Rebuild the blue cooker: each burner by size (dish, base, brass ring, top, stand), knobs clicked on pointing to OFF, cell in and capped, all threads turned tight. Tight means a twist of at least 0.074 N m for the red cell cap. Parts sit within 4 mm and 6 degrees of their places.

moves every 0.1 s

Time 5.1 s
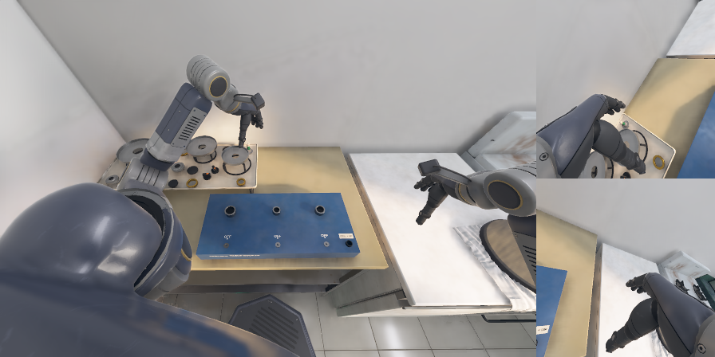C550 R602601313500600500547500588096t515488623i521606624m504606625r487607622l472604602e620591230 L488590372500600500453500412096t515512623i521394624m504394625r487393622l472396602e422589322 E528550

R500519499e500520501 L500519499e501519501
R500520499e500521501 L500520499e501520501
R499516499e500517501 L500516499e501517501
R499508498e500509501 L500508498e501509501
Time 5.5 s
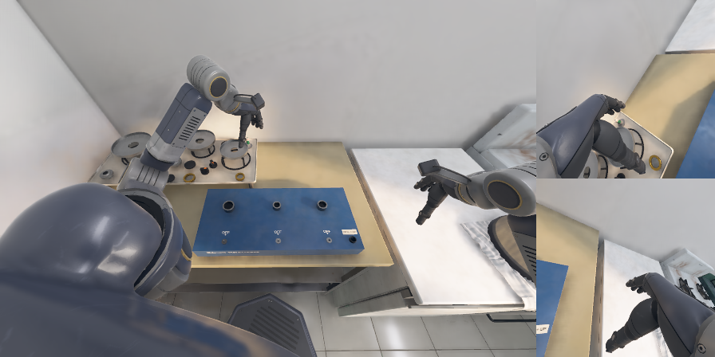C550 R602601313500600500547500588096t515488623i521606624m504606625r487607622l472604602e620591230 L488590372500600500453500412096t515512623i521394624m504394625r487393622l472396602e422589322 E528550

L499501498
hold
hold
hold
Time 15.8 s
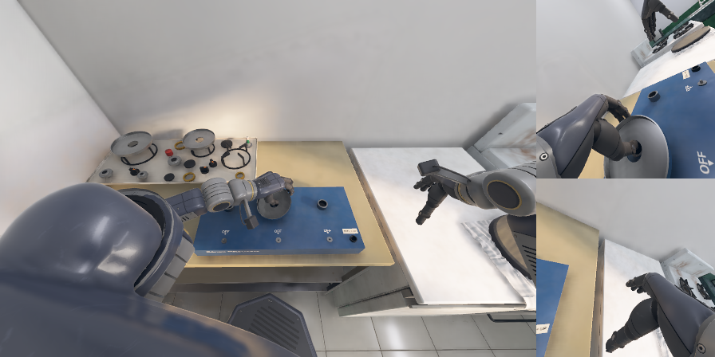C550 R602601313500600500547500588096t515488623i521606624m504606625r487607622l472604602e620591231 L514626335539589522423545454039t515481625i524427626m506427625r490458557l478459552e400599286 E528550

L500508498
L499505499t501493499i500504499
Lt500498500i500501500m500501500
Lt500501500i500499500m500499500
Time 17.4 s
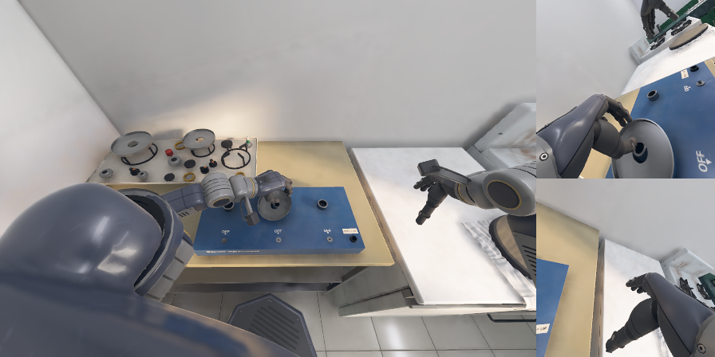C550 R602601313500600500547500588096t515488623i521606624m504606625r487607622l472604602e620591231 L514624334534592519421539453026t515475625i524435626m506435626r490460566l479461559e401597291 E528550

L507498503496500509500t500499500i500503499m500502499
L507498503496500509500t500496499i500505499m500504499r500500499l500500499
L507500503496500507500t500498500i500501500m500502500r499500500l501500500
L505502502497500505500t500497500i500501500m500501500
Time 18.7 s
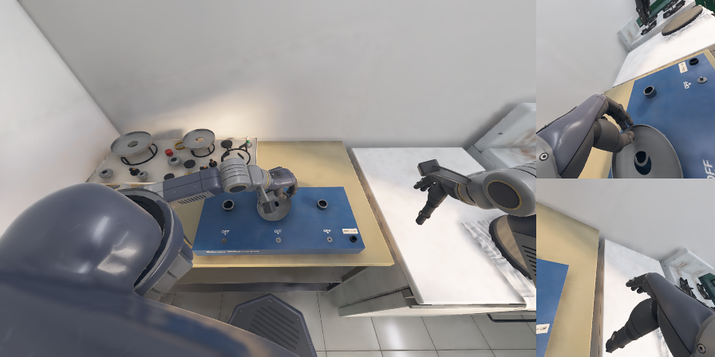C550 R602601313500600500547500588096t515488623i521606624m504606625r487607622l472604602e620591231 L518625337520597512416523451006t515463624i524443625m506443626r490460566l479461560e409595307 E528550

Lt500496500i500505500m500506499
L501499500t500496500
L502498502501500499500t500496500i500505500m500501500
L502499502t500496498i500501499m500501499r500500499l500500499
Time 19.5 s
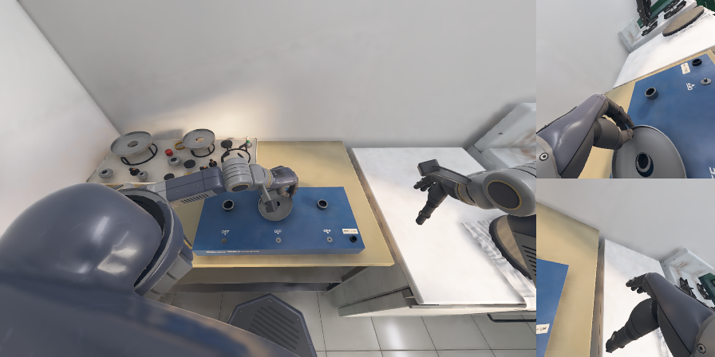C550 R602601313500600500547500588096t515488623i521606624m504606625r487607622l472604602e620591230 L519625338521597512416524451000t515460624i523447625m506447625r490460563l479461557e410596307 E528550

Li499506497r500500497
Lr500500497l501500498
L500500500r500500497l500500498
L502500501
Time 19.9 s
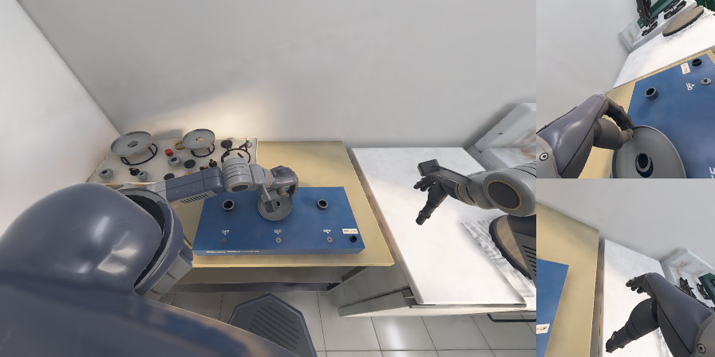C550 R602601313500600500547500588096t515488623i521606624m504606625r487607622l472604602e620591231 L519625338521597513416524451000t515460624i523447625m507448625r490460560l479460554e410596307 E528550

L503503502498500503500r500499497l500500498
L503505502496500506500
L503507502495500508500i499505498l500499498
L503509501495500509500
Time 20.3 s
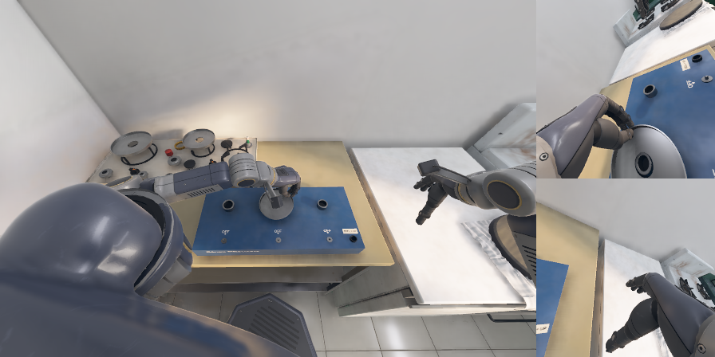C550 R602601313500600500547500588096t515488623i521606624m504606625r487607622l472604602e620591231 L521627339513599507415515450000t515460624i524447625m507447626r490459557l479460552e414593314 E528550

L502510501495500509500i499506498r500499499
L502511500495500509500
L501509500496499508500
L501507500497499506500i498508497m499509495r500499499l500499499
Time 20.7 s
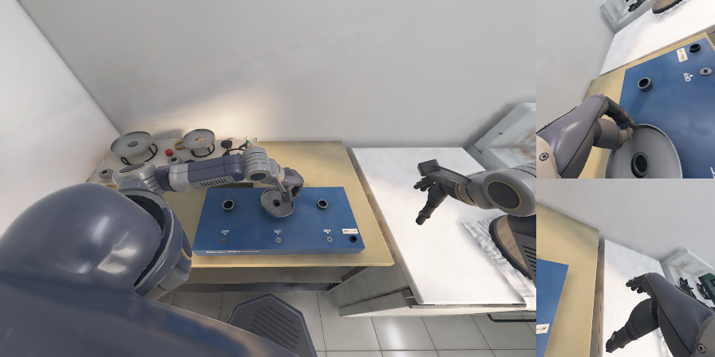C550 R602601313500600500547500588096t515488623i521606624m504606625r487607622l472604602e620591230 L521631339500600500414500449000t516458623i524446626m507447626r490458557l478459551e420590321 E528550

L500505500498500504500
L500503500499500502500
Le502496503
L499500498500500500500
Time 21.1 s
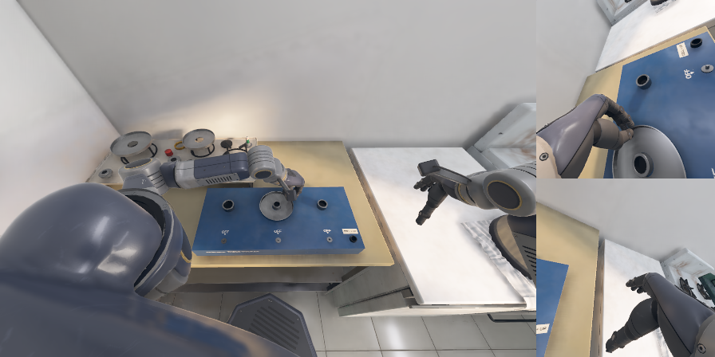C550 R602601313500600500547500588096t515488623i521606624m504606625r487607622l472604602e620591230 L521633339496600498414495449000t515460624i524447625m507448625r490458556l478458551e422588323 E528550

hold
hold
L500499499t501491497i499504498m499506497
L499498499t500497499i500501499m500502499
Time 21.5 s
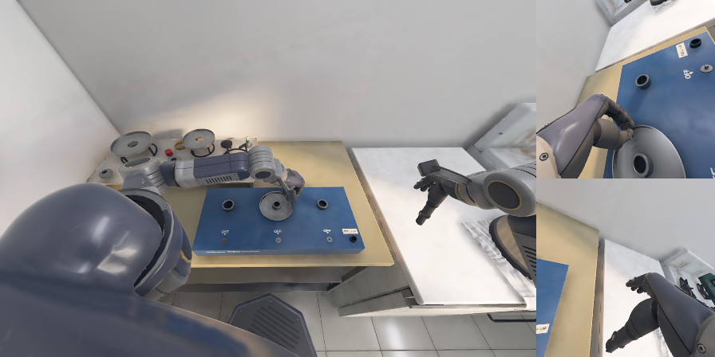C550 R602601313500600500547500588096t515488623i521606624m504606625r487607622l472604602e620591230 L521633339496600497414495449000t515460624i524447625m507447626r490458556l478458551e422588324 E528550

L499498499t500501500i500499500m500499500
L499498499t500502500i500498500m500498500
L500497499t500503500i500497500m500497500
L500496499t500504500i500496500m500496500
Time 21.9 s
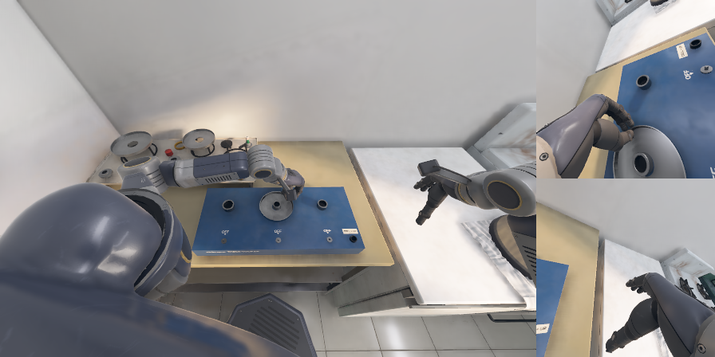C550 R602601313500600500547500588096t515488623i521606624m504606625r487607622l472604602e620591230 L521632339496600498414495449003t515462624i524444625m507444626r490458556l478458551e422588324 E528550

L500491499t500505500i500494500m500493499r500500503l501501504
L499483500i500496500m499496499r500501503l500501503
L496470502500499500500t500510500i500490500m499489499r500502507l501502506
L492461505500497500500t500518500i500483500m500483500r500500504l500501503
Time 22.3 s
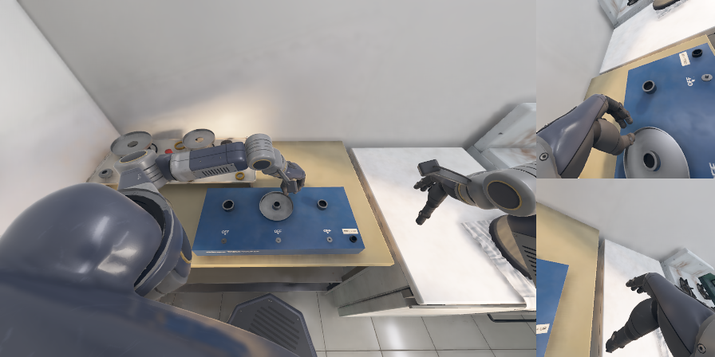C550 R602601313500600500547500588096t515488623i521606624m504606625r487607622l472604602e620591230 L521625340496600498415495448015t515468624i524438625m506438625r490459560l478460554e422584325 E528550

L481462513501494499500t500523500i500478500m500478500r500501503e487481499
L470470522501490498500t500517500r500500502l500500502e476486489
L462482529501487497500e473494481
L459493532502485498500r500500502e475501478
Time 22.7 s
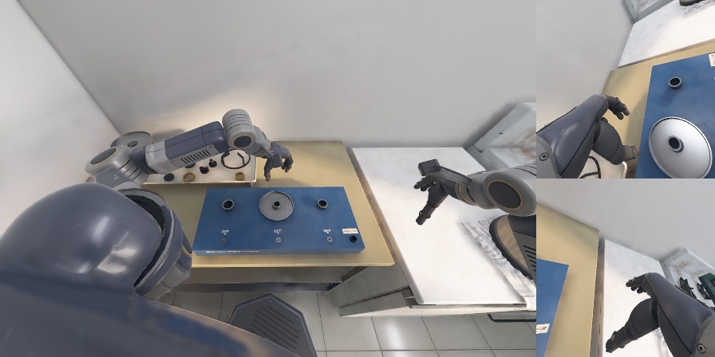C550 R602600313500600500547500588096t515488623i521606624m504606625r487607622l472604602e620591231 L507611351499600499424499434058t515490624i524417625m506416625r490459564l478460558e414578321 E528550

L458498533502485498500r500500502l500500502e477505476
L458499533502485498500e480505477
L459500532503485498500r500500502e483504479
L459500532503485499500l501500501e487504482
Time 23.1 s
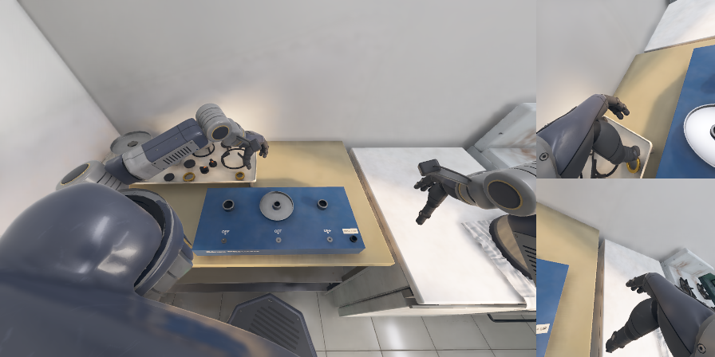C550 R602600313500600500547500588096t515488623i521606624m504606625r487607622l472604602e620591231 L489611366502600503442503419059t515491624i524417625m506416625r490459566l478460559e404580311 E528550

L458500532503485499500e489502484
L458499532503485499500
L458499532503485499500
L459499532503485499500
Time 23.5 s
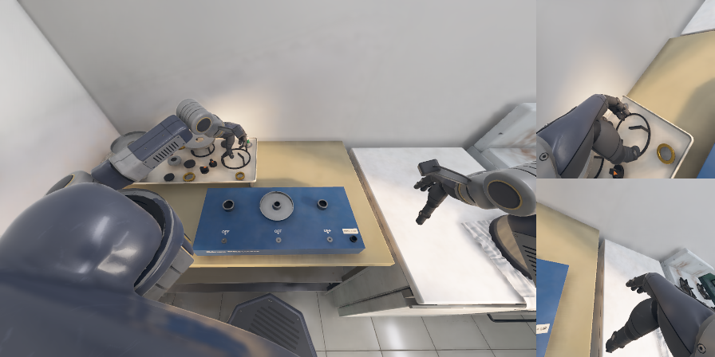C550 R602600313500600500547500588096t515488623i521606624m504606625r487607622l472604602e620591230 L470611381503600507462508408059t515491624i524417625m506416625r490459566l479461560e400582304 E528550

L460500532504485499500e497500495
L459500531504485499500
L459499531503485500500
L459499531503485500500e502498504
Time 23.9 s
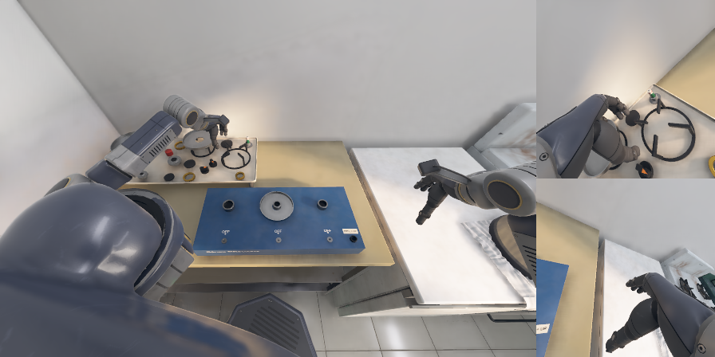C550 R602600313500600500547500588096t515488623i521606624m504606625r487607622l472604602e620591231 L452611396502599512484512402059t515491624i524417625m506416625r490459566l479461560e400582303 E528550

L460498532504486500500e502496506
L460499532504486500500e504497508
L461500531504485500500e506498510
L462500529504485501500e507497512
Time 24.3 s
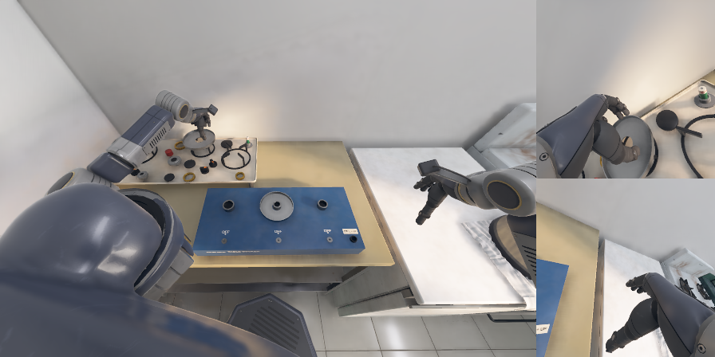C550 R602601313500600500547500588096t515488623i521606624m504606625r487607622l472604602e620591230 L436612409500599516503516401059t515491624i524417625m506416625r490459566l479461560e401581305 E528550

L468502525503488501500e507498512
L475504519502491501500e507499510
L485506511502494500500
L494507505
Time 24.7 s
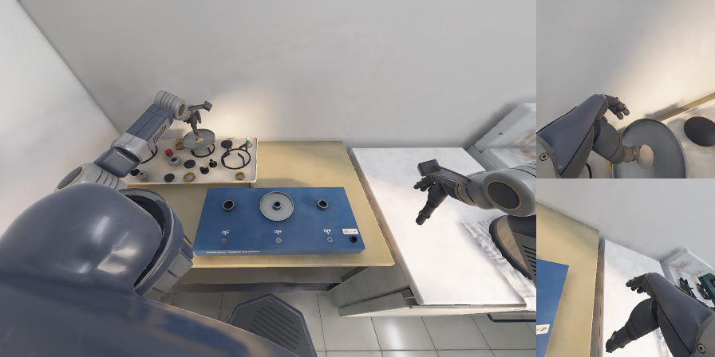C550 R602601313500600500547500588096t515488623i521606624m504606625r487607622l472604602e620591230 L425614418497598519518520404059t515491624i524417625m506416625r490459566l479461560e404581309 E528550

L498505500501499501500
hold
hold
L500499499
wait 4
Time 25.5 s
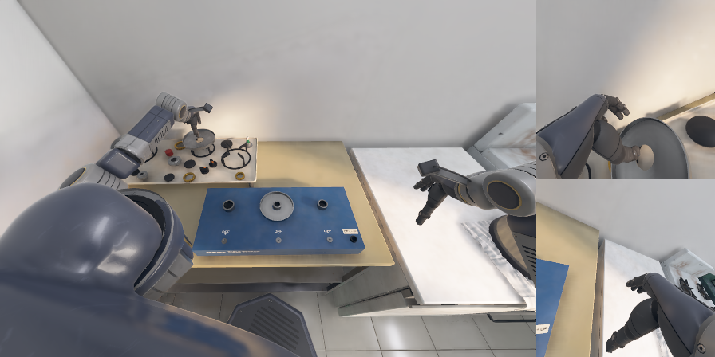C550 R602601313500600500547500588096t515488623i521606624m504606625r487607622l472604602e620591230 L424615419496598520518520404059t515491624i524417625m506416625r490459566l479461560e404582309 E528550

L502502499
L502507499
L502511499
L501513499
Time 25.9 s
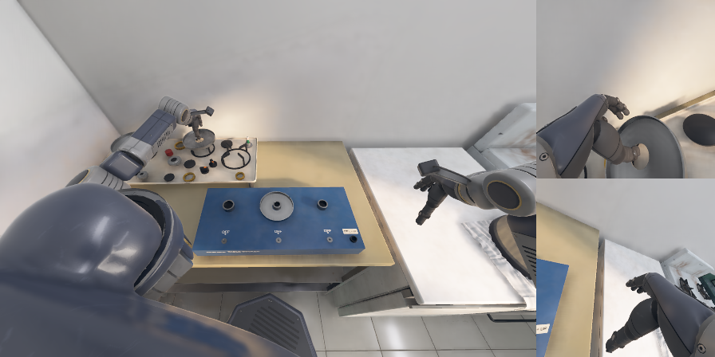C550 R602601313500600500547500588096t515488623i521606624m504606625r487607622l472604602e620591230 L425619419496598520518520404059t515491624i524417625m506416625r490459566l479461560e405583309 E528550

L500511499
L500507499
L500502499500500500500
hold
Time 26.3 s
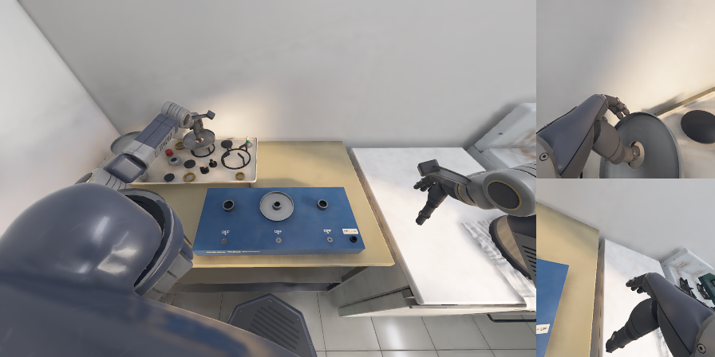C550 R602601313500600500547500588096t515488623i521606624m504606625r487607622l472604602e620591230 L425622419496598520518520404059t515491624i524417625m506416625r490459566l479461560e405585309 E528550

hold
Lt500495500i500505500m500504500
Lt500488500i500513500m500512500
Lt500488500
Lt500489500i500503500m500510500
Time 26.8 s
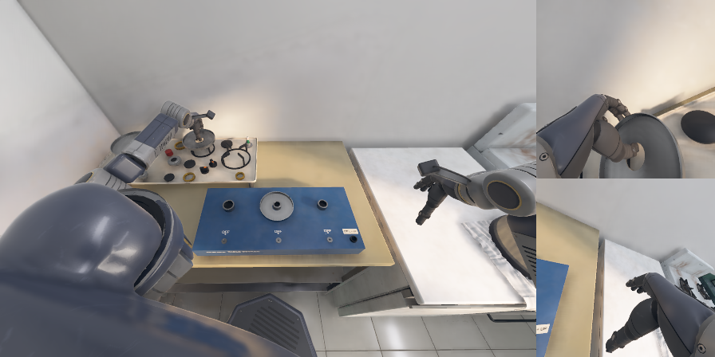C550 R602601313500600500547500588096t515488623i521606624m504606625r487607622l472604602e620591230 L425622419496598520518520404046t515485625i525425625m506424625r490459566l479461560e405585309 E528550

Lt500497500i499499500m500498500r500500499l500500499
Lt501492499i499501500m500499499r500500497l500500497
Lt501489498i499504499m500501498
Lt501491498m500504498r500500497
Lt501489498i499508499m500507499r499500497l501500498
Ll501499498
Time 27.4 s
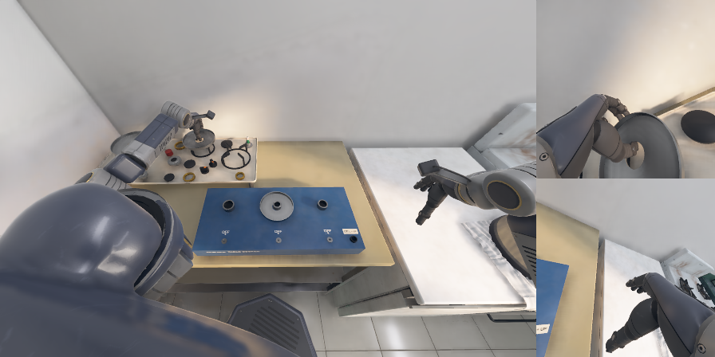C550 R602601313500600500547500588096t515488623i521606624m504606625r487607622l472604602e620591230 L425622419496598520518520404045t515483624i524423625m506423625r490459562l479460556e405585309 E528550

Lt500489499r500500497l501499498
Lr500500497l500500498
hold
L501498498m500504499r500499497l500500498
hold
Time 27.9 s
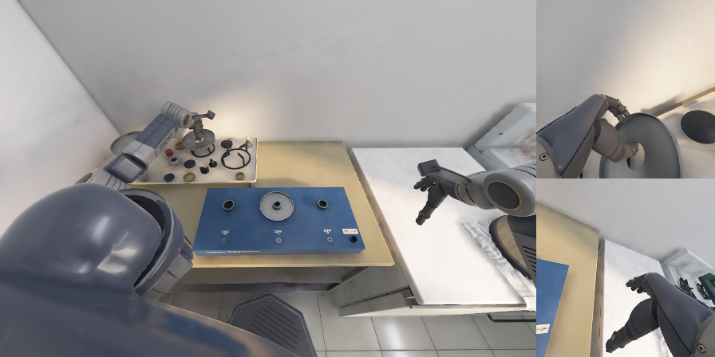C550 R602601313500600500547500588096t515488623i521606624m504606625r487607622l472604602e620591230 L425622419496598520518520404045t515484625i524424625m506424625r490459559l479460554e405585309 E528550

hold
Li500506499r500499498l500499498
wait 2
L500493498
L501487498
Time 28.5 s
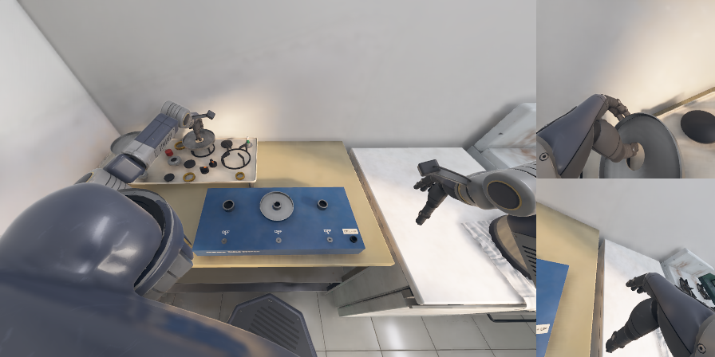C550 R602601313500600500547500588096t515488623i521606624m504606625r487607622l472604602e620591230 L425622419496598520518520404045t515484625i524424625m507424625r490458556l478459551e405585309 E528550

L506479495500502500500e496489501
L513473491501504500500e494487500
L525475482501507500500e494494495
L537482474501511500500e494501491
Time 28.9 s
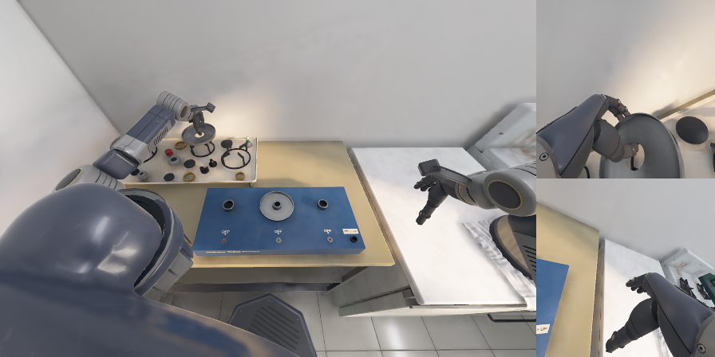C550 R602600313500600500547500588096t515488623i521606624m504606625r487607622l472604602e620591230 L431612415497598521512521403045t514484625i524424625m507424625r490458556l478459551e403581307 E528550

L543491471502513500500e495505490
L545497470502514500500e496507490
L545499470502514500500e498508492
L544499470502514499500e500508494
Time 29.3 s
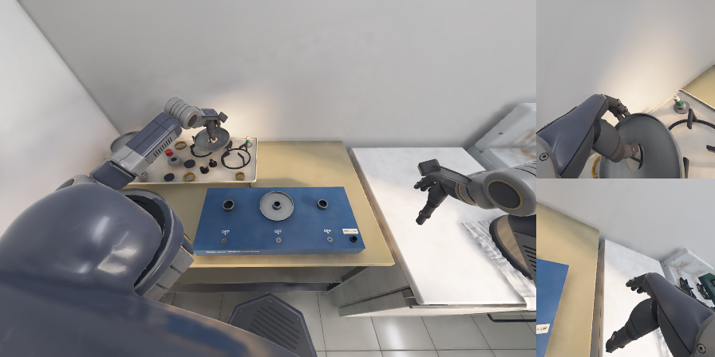C550 R602600313500600500547500588096t515488623i521606624m504606625r487607622l472604602e620591230 L448610404501597525494525403045t514484625i524424625m507424625r490458556l478459551e401584303 E528550

L544499470502513499500e501507496
L544499470502513499500e502506498
L544499470501514499500e502506500
L544499470501514499500e504506503
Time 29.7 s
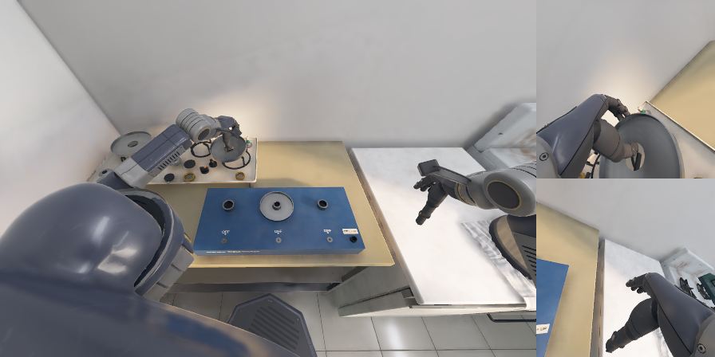C550 R602601313500600500547500588096t515488623i521606624m504606625r487607622l472604602e620591230 L467610392507596527475528407045t514484625i524424625m507424625r490458556l478459551e401588301 E528550

L544499471502514499500e506506505
L544499471502514499500t502488498r499499500l500499500e507505506
L544499470502514499500e508505508
L544499470502514499500e510505511
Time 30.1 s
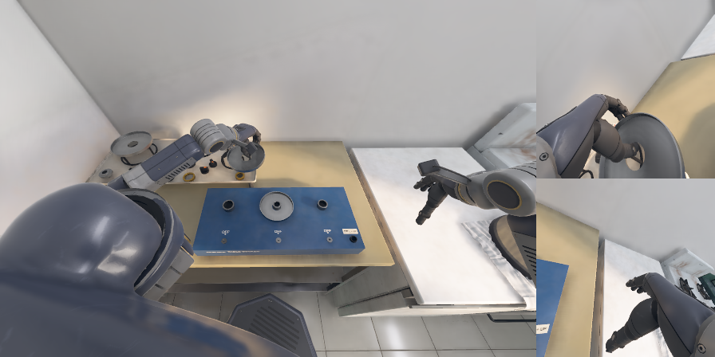C550 R602601313500600500547500588096t515488623i521606624m504606625r487607622l472604602e620591230 L487610379514595528457531416045t515484625i524424625m507424625r490458556l478458551e404591303 E528550

L544500471502513499500e511504513
L543499471501513498500e513504514
L543499470501514498500e515504516
L544499471502514498500e517504518
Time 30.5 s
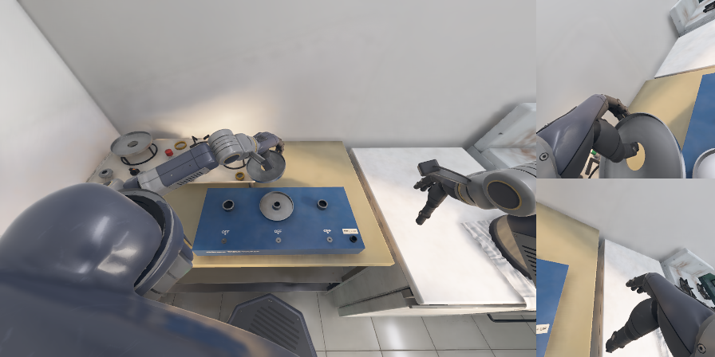C550 R602601313500600500547500588096t515488623i521606624m504606625r487607622l472604602e620591230 L509610365523594527439535429045t515484624i524424625m507424625r490457556l478458551e409593309 E528550

L544499471502514498500e521503519
L543499471501514498500e522503519
L543499471501513498500e524503519
L543499471501513498500e527503520
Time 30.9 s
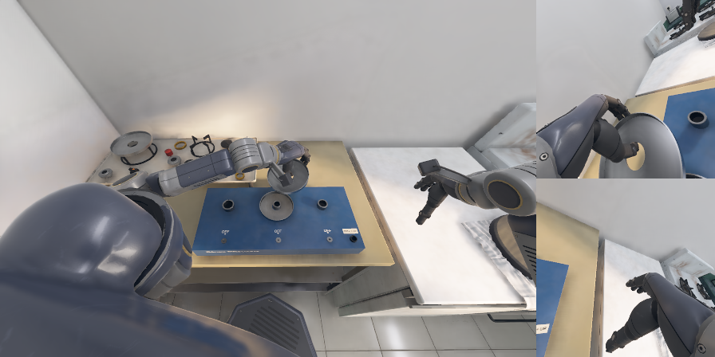C550 R602601313500600500547500588096t515488623i521606624m504606625r487607622l472604602e620591230 L529610352531592523427539444045t515484624i524424625m507424625r490457556l478458551e418594317 E528550

L543500471501514498500e528502519
L543501472501514498500e530502518
L541506473501513498500e530504514
L537513475501511498500e527507509
